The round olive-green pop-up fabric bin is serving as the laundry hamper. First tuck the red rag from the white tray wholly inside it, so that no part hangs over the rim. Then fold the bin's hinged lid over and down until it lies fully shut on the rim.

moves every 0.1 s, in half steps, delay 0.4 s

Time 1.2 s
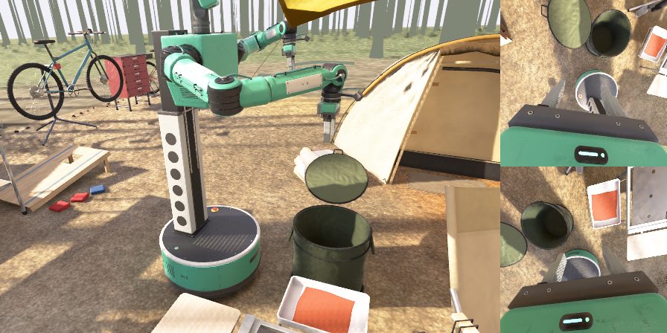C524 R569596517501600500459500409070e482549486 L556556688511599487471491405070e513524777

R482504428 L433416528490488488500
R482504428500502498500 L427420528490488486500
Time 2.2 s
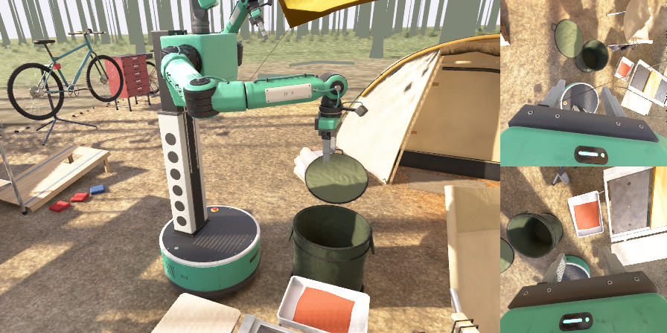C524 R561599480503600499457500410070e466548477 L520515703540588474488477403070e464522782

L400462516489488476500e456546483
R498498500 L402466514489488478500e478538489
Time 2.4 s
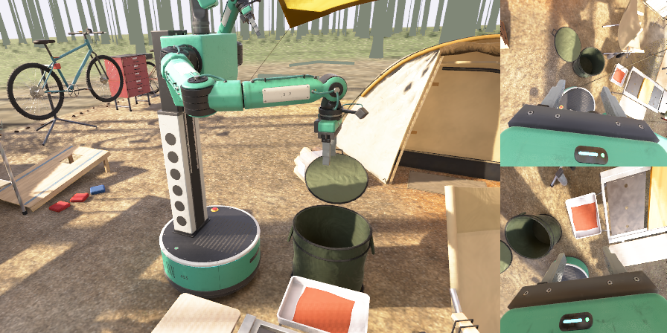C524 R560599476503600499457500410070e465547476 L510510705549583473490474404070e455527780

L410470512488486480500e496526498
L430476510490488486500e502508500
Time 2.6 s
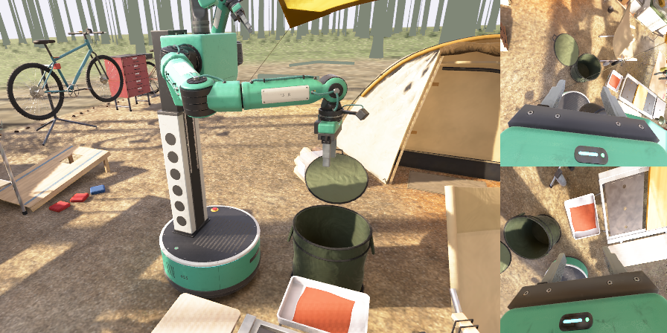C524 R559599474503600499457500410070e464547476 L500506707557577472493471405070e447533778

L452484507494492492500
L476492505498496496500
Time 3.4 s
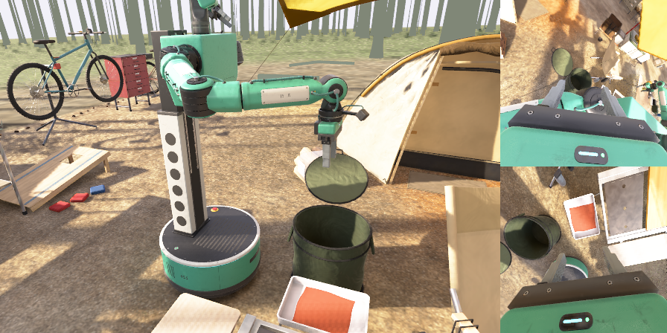C524 R559599473503600499456500410070e464548476 L476498710574562474498463407070e439542775

R496496502
hold
hold
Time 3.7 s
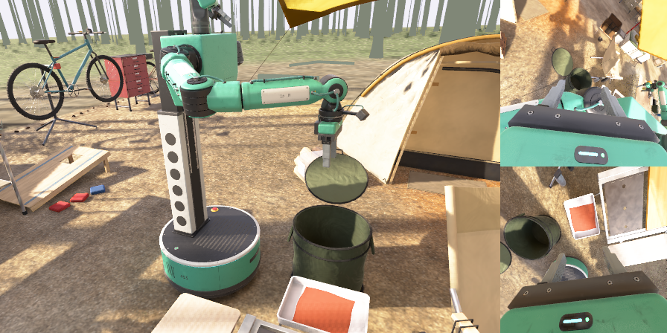C524 R559599473503600499456500410070e464548476 L476498710574562474498463407070e439542775

hold
hold
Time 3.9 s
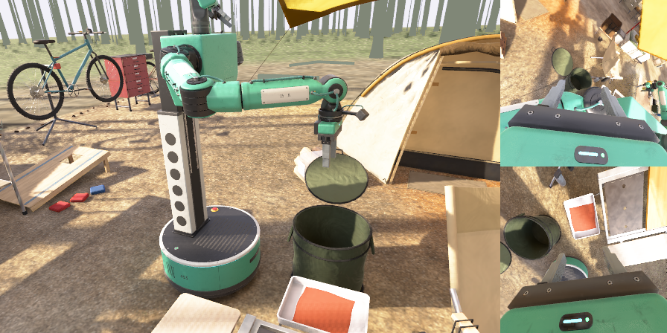C524 R559599473503600499456500410070e464548476 L476498710574562474498463407070e439542775

Le478506489
Le453516477
Le445516471
hold
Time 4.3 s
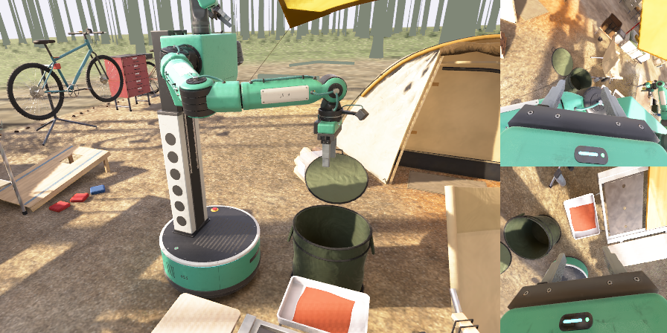C524 R559599473503600499456500410070e464547476 L476498710574562474498463407070e439541775

L498500502
hold
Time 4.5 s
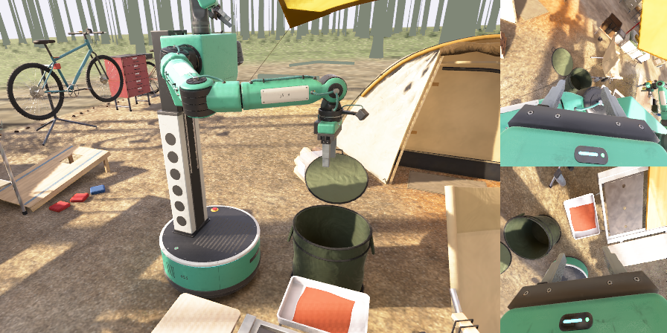C524 R559599473503600499456500410070e464547476 L476498710574562473498463407070e437542774

hold
hold
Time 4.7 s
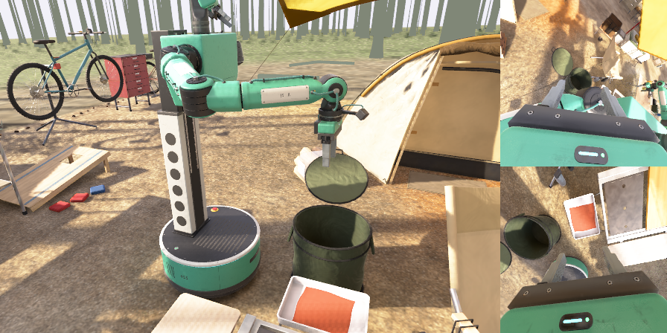C524 R559599473503600499456500410070e464547476 L476498710574562473498463407070e431544771

hold
R498500500
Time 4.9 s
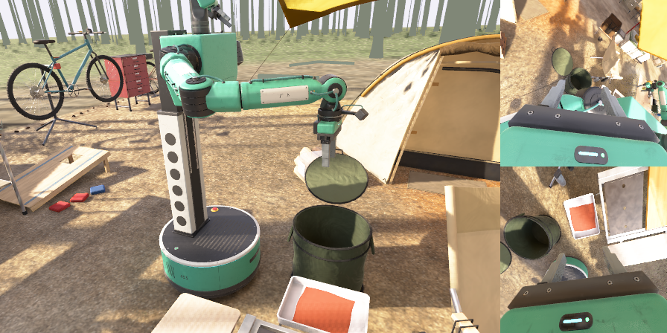C524 R559599473503600499456500410070e464547476 L476498710574562473498463407070e430544770

R498504500 L498504502
R498510502e498510500 L498512502e496514498
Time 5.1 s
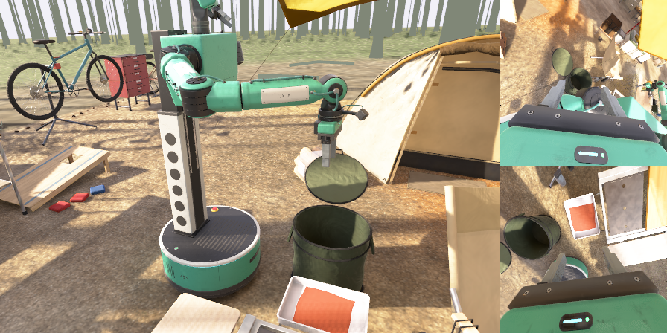C524 R559599473503600499456500410070e464547476 L476498710574562473498463407070e430544770

R498516502e498518500 L498520502e496522498
R498524502e500528500 L498524502e498526500
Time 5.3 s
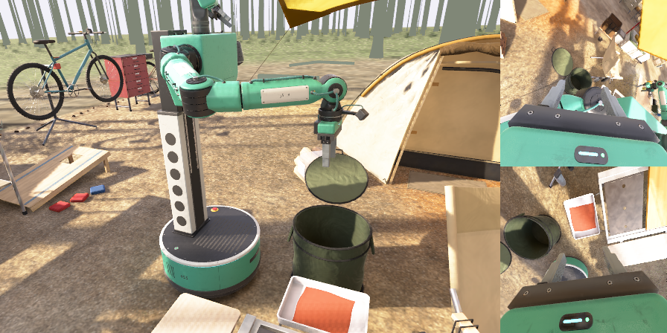C524 R559599473503600499456500410070e464547476 L476498710574562473498463407070e430544770

R498528500e500532500 L498530502e500530500
R498536500e500538500 L498538502e500538500
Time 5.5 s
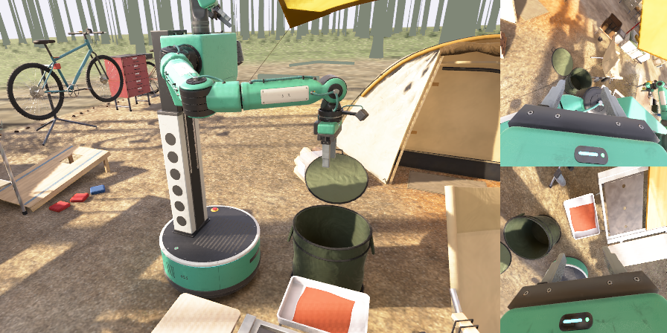C524 R559600473503600499456500410070e464548476 L476498710574562473498463407070e430544770

R500540500e500540500 L498544502e502544500
R500548502e500546500 L498548502e504550500
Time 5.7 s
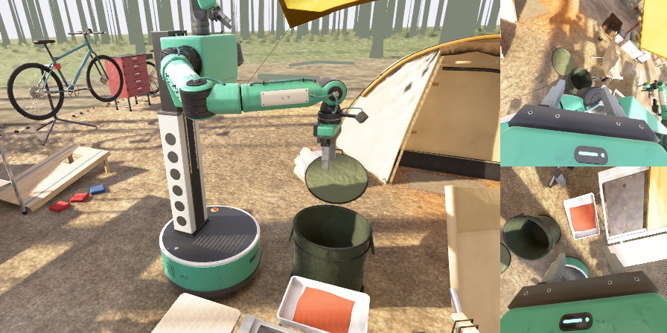C524 R559602473503600499456500410070e464549476 L476501710574562473498463407070e430547770

R500546502e500544500 L498546502e502546500
R498546502e500544500 L498546502e502546500
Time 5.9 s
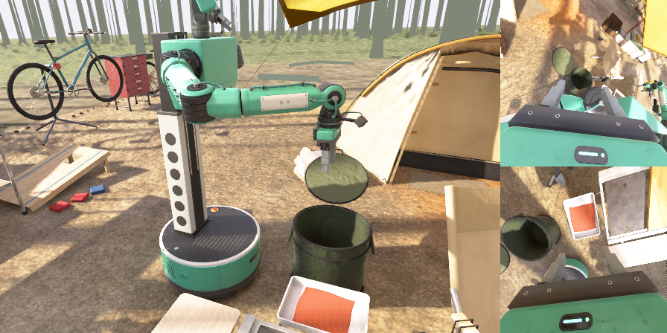C524 R559605473503600499456500410070e464553476 L476504710574562473498463407070e430550770

R498538500e498540500 L498540500e500540500
R498532500e500538500 L498534500e500536500
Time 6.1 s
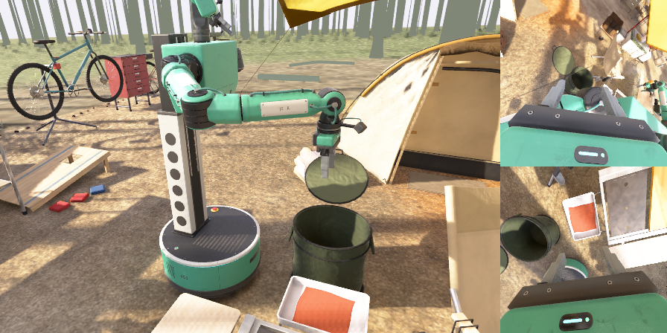C524 R559609473503600499456500410070e464557476 L476509710574562473498463407070e430555770

R498530500e500534500 L496532502e500532500
R498532502e500534500 L496534502e500536500
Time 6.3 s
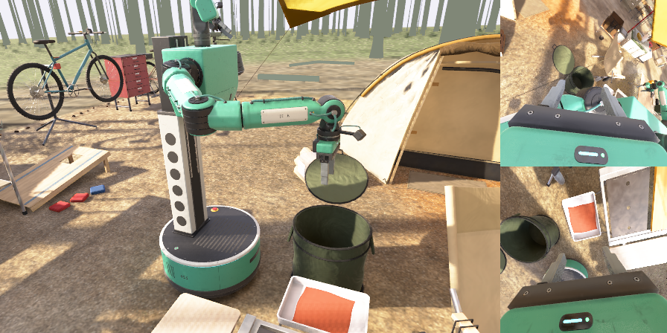C524 R559615473503600499456500410070e464562476 L476514711574562473498463407070e430560770

R498530502e500532500 L498532502e500532502
R500534502e500538500 L498536502e500536500
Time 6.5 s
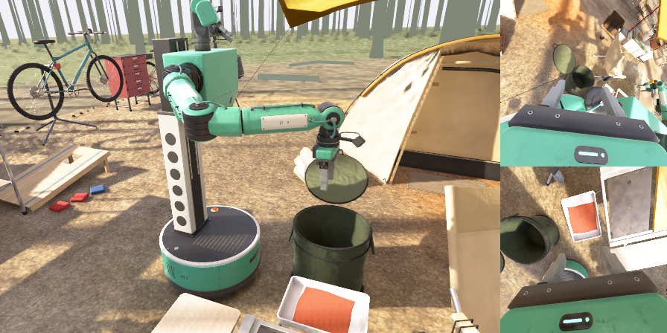C524 R559619473503600499456500410070e464566476 L476518710574562473498463407070e430564770

R500536500e500540500 L498538502e500540500
R498538502e500540500 L498538500e500540500
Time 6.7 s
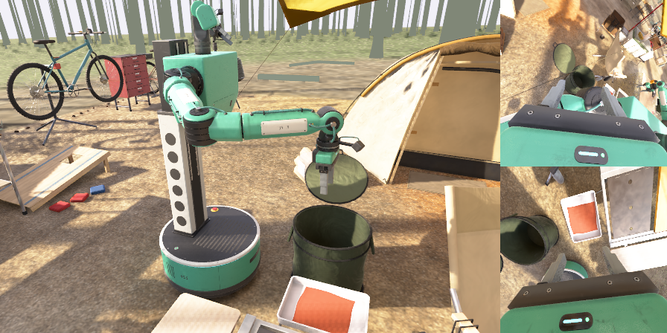C524 R559623473503600499456500410070e464570476 L476522710574562473498463407070e430568770

R498532502e500536500 L498534500e500534502
R498538502e500540500 L498540502e500540500
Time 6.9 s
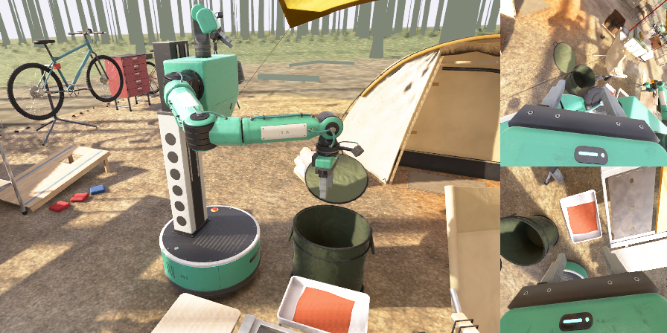C524 R559626473503600499456500410070e464573476 L476525710574562473498463407070e430571770

R500538500e500540500 L498542502e500542500
R498540500e500542500 L498540502e500542500
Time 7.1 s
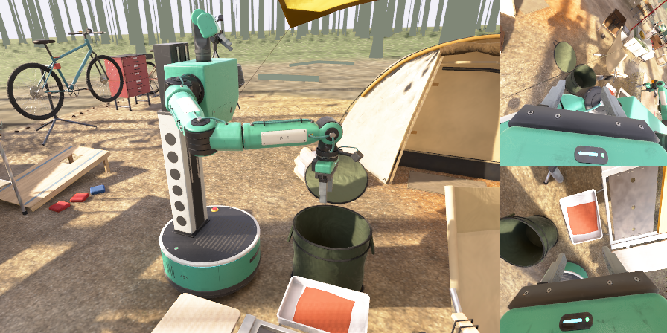C524 R559631473503600499456500410070e464578476 L476529711574562473498463407070e430576770

R498538500e500540500 L498538502e500540500
R498536502e500538500 L498536502e500538500
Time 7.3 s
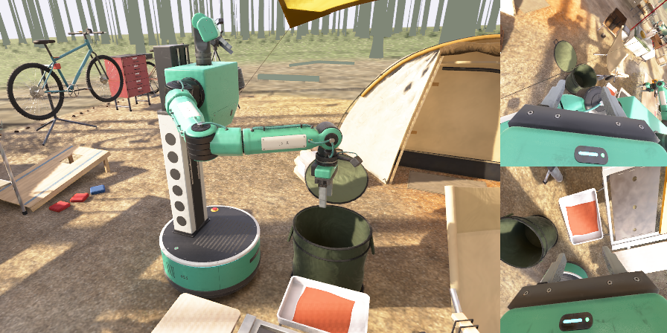C524 R559634473503600499456500410070e464581476 L476533710574562473498463407070e430579770

R500534502e500538500 L498538502e500538500
R500536502e500540500 L498538500e500538500
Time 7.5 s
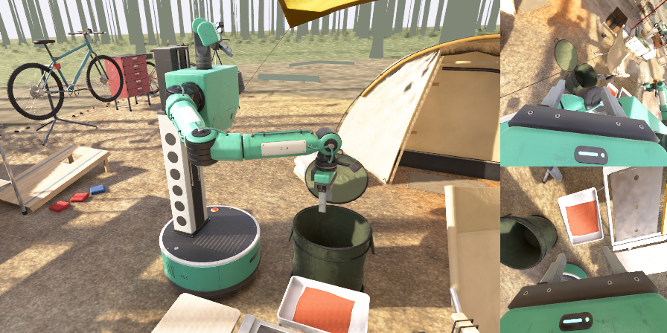C524 R559639473503600499456500410070e464586476 L476538710574562473498463407070e430584770

R498536500e500538500 L498538500e500538500
R498536500e500536500 L498538502e502538500
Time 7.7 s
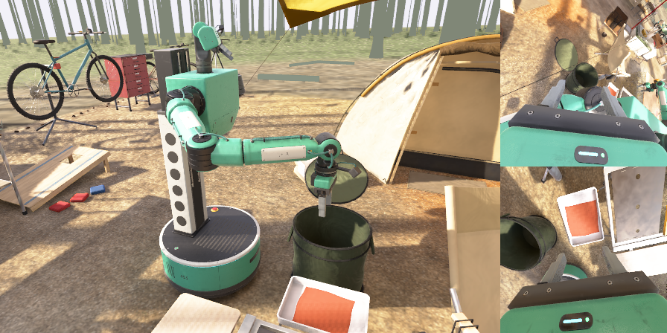C524 R559643473503600499456500410070e464590476 L476542711574562473498463407070e430588770

R498534500e500536500 L498536502e502536500
R500532502e500534500 L498532502e500534500
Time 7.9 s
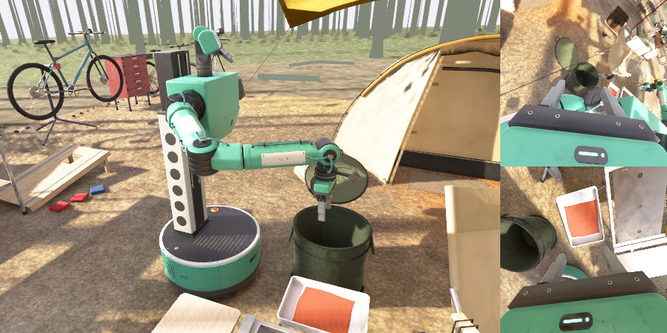C524 R559647473503600499456500410070e464594476 L476546711574562473498463407070e430592770

R500530502e500534500 L498530500e500530502
R500532500e500538500 L498536502e500536500
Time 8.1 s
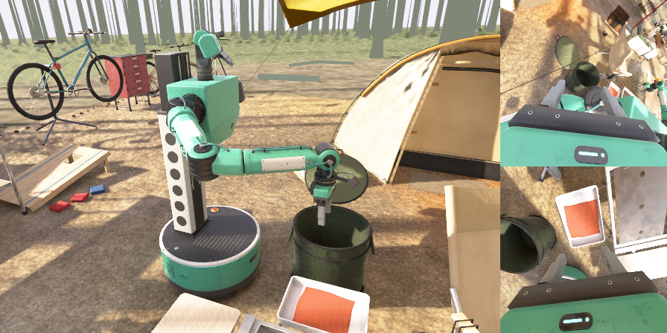C524 R559651473503600499456500410070e464598476 L476550710574562473498463407070e430596770

R498536500e500540500 L500538502e500540500
R498534502e500536500 L498536502e500536500
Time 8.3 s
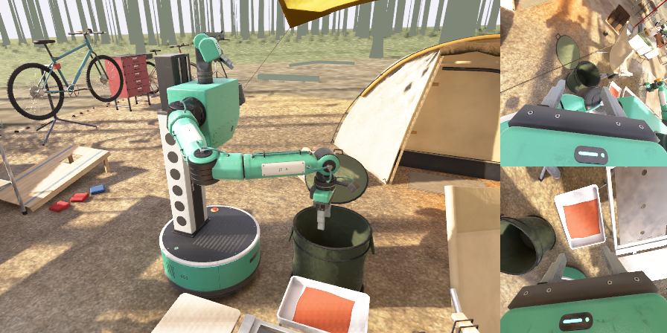C524 R559655473503600499456500410070e464602476 L476554711574562473498463407070e430600770

R498534502e500536500 L498536500e500536500
R500532500e500534500 L498534500e500534500
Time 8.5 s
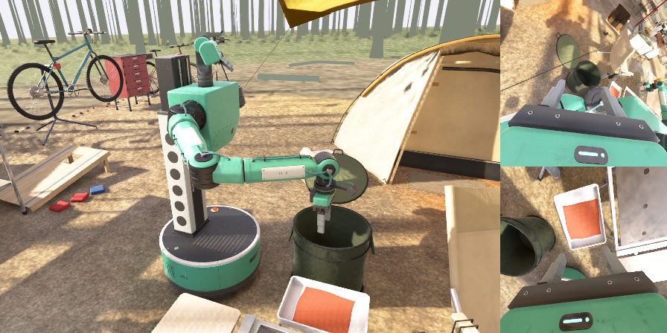C524 R559657473503600499456500410070e464605476 L476556710574562473498463407070e430603770

R500534500e500536500 L498534502e500534500
R500536500e500540500 L498538502e500538500
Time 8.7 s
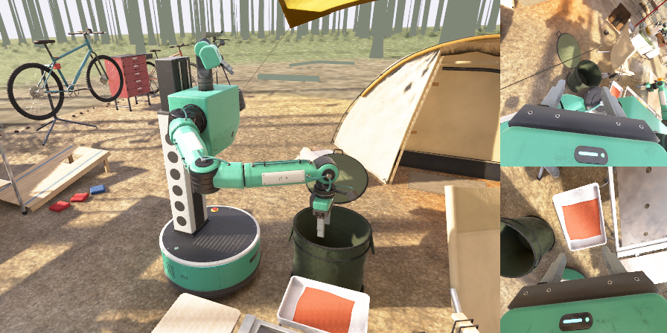C524 R559662473503600499456500410070e464609476 L476561711574562473498463407070e430607770

R498540502e498542500 L498542502e500542500
R498540502e498542500 L498542502e500542500
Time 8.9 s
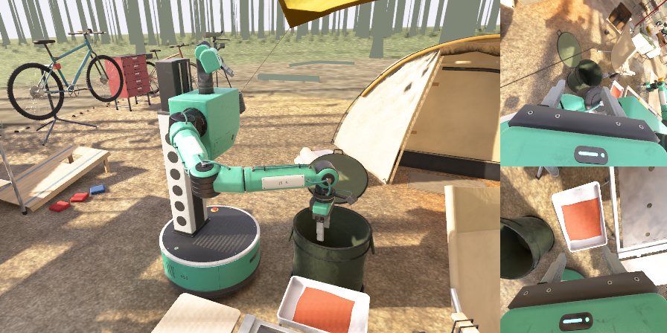C524 R559666473503600499456500410070e464613476 L476565710574562473498463407070e430611770

R498542500e500544500 L498544502e500544500
R498542500e500546500 L498544500e500544500
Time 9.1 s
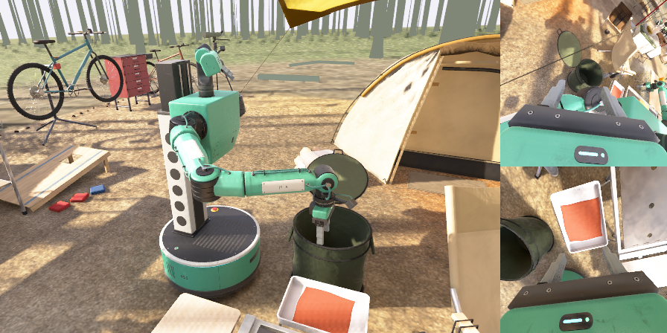C524 R559670473503600499456500410070e464617476 L476569710574562473498463407070e430615770

R500542500e500544500 L498542500e500544500
R500540502e500542500 L498540502e500540500
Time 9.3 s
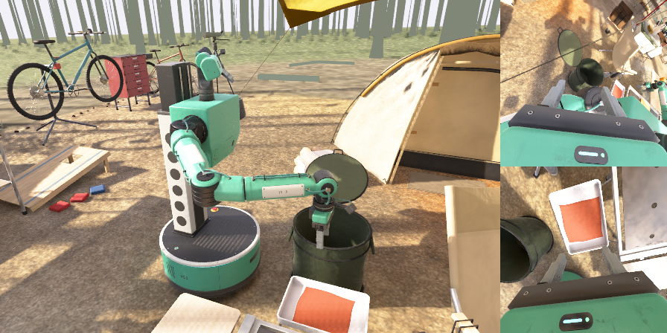C524 R559674473503600499456500410070e464621476 L476573710574562473498463407070e430619770

R500542502e500544500 L500542502e500544500
R498540500e498544500 L500542502e500542500
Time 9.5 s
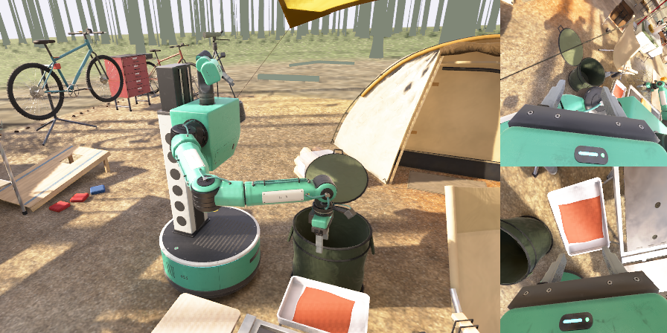C524 R559677473503600499456500410070e464626476 L476576711574562473498463407070e430624770

R498540500e498542500 L498542500e500542500
R498536500e500540500 L498538500e500540500
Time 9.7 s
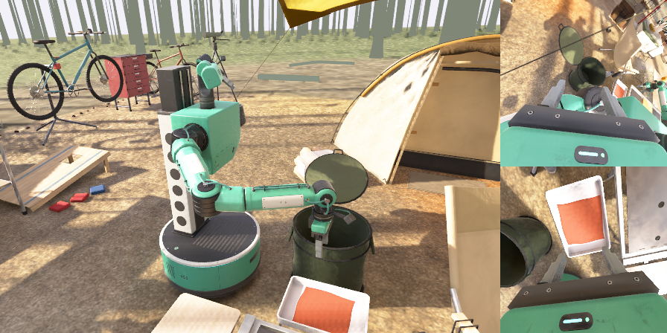C524 R559683473503600499456500410070e464630476 L476582710574562473498463407070e430628770

R500532502e500536500 L498534502e500534500
R500526502e500534498 L498528502e498528500
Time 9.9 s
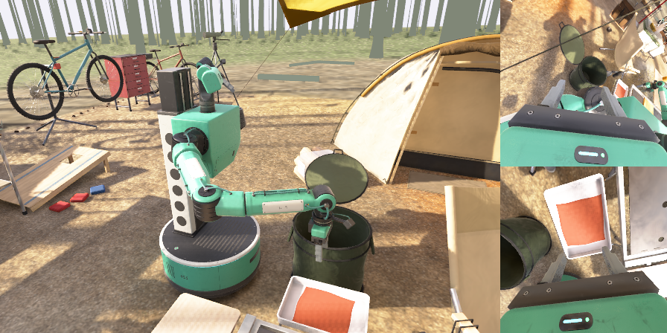C524 R559688473503600499456500410070e464635476 L476587711574562473498463407070e430633770

R500518500e500528498 L498522502e498522500
R498512500e500518500 L498512500e498512500
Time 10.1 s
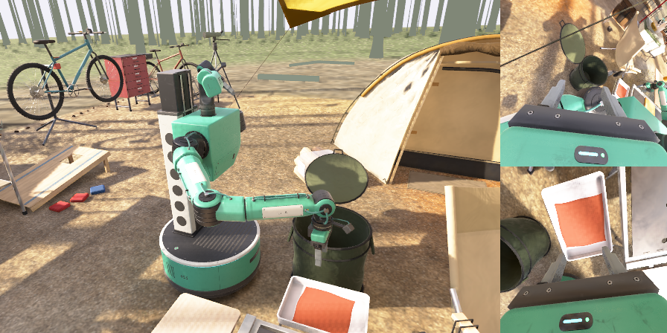C524 R559692473503600499456500410070e464639476 L476591710574562473498463407070e430637770

L498506500
hold
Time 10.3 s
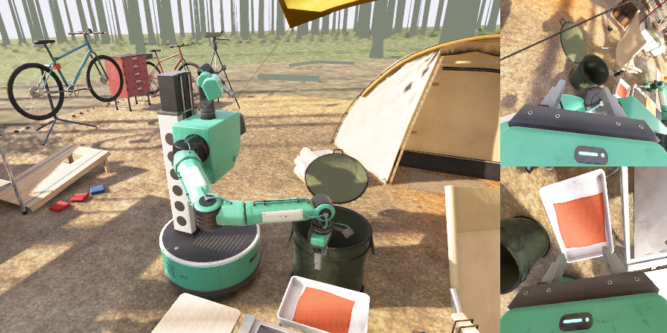C524 R559696473503600499456500410070e464643476 L476595710574562473498463407070e430641770

hold
hold
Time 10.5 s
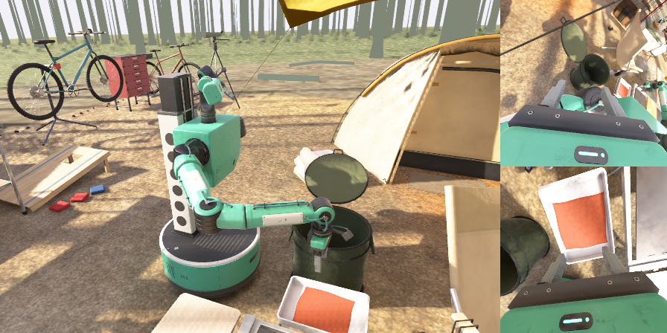C524 R559698473503600499456500410070e464646476 L476597711574562473498463407070e430643770

R500502500
R500510500e500510500 L498510502e500512500
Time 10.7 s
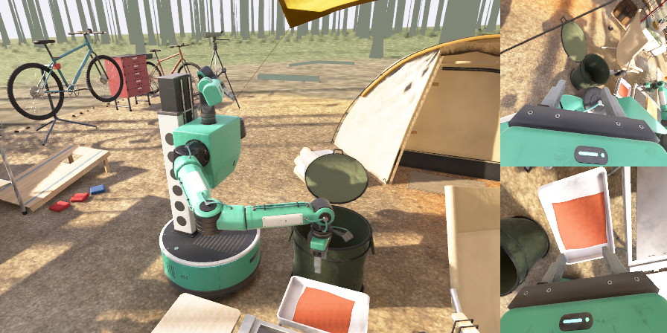C524 R559699473503600499456500410070e464647476 L476598710574562473498463407070e430644770

R498522500e500524500 L498524502e500526500
R498536500e498538500 L500538502e502540500
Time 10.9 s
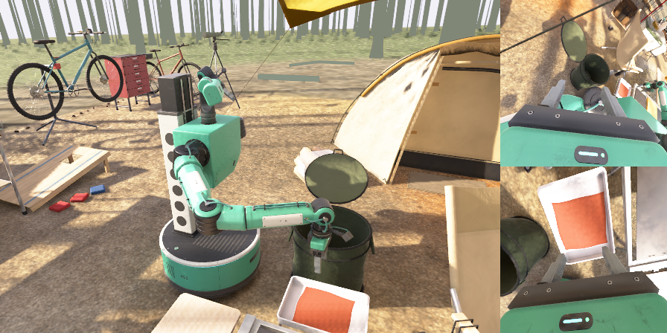C524 R559699473503600499456500410070e464647476 L476598710574562473498463407070e430644770

R500546500e500542500 L500546500e504548500
R500544502e500542500 L498546500e502546500
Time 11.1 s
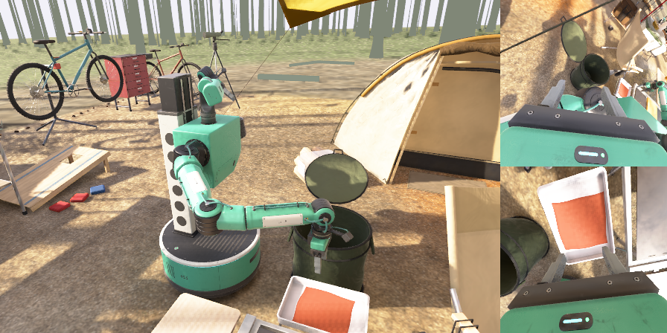C524 R559699473503600499456500410070e464647476 L476598710574562473498463407070e430644770

R500542502e500542500 L498544502e500544500
R498538500e498544500 L498542502e500542500
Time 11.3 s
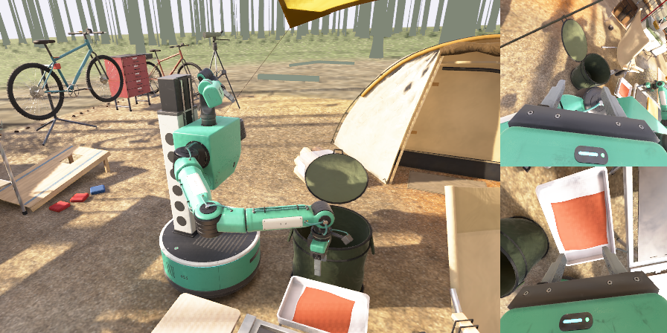C524 R559702473503600499456500410070e464649476 L476601711574562473498463407070e430647770

R498540500e498542500 L498540502e500542500
R500536500e500538500 L498536500e500538500
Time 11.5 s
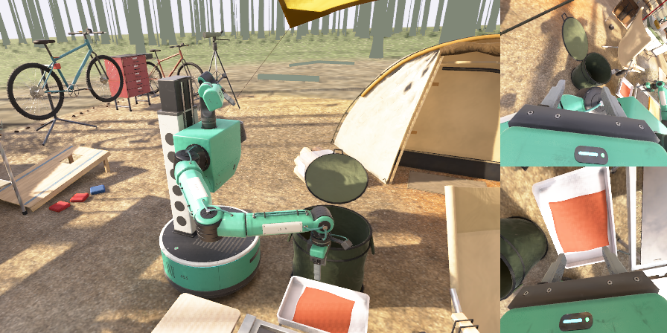C524 R559707473503600499456500410070e464654476 L476605710574562473498463407070e430651770

R500534502e500536500 L498536500e500538500
R500530502e500534500 L500534500e500534500
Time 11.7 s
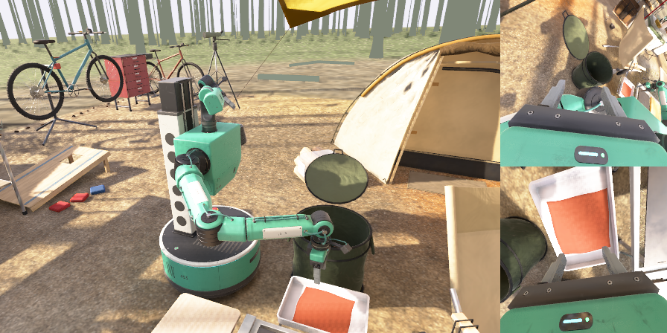C524 R559712473503600499456500410070e464658476 L476611711574562473498463407070e430656770

R498532500e500534500 L500534502e500534500
R500532500e500534500 L498534502e500534500
